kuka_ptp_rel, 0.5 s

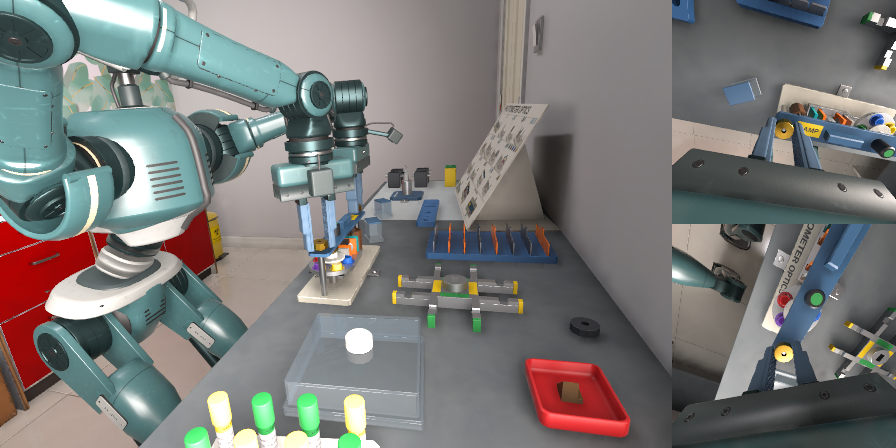R joints 130 26 -124 104 -57 71 112, 430 -106 102, 0 0 -100, 78 63 0, 23. L joints 107 34 -96 104 -75 90 -110, 430 110 101, 0 0 -100, 0 -100 0, 24. Torso joints 250. Base. Camera 633 -615 290, -31 91 -29, 95 30 -8

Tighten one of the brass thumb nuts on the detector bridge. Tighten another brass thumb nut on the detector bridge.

R: PTP_REL {A1 4.52, A2 -3.21, A3 -6.05, A4 0.02, A5 5.30, A6 -4.32, A7 32.16}
R: GRIP(0.0)
L: PTP_REL {A1 -2.73, A2 0.63, A3 3.43, A4 0.37, A5 -1.62, A6 1.89, A7 -34.54}
L: GRIP(0.0)
